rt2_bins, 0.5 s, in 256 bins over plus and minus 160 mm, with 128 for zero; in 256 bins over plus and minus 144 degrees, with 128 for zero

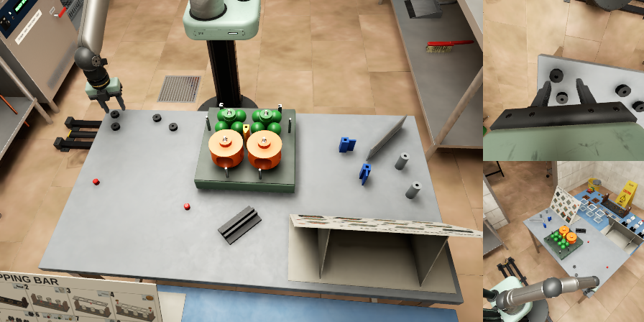R 561 -284 49, 0 0 -100, -25 97 0, 50. Base. Camera 1370 330 912, -56 -11 -82, -10 99 -7

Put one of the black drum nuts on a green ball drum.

0 125 117 124 128 128 128 139 128 128 128
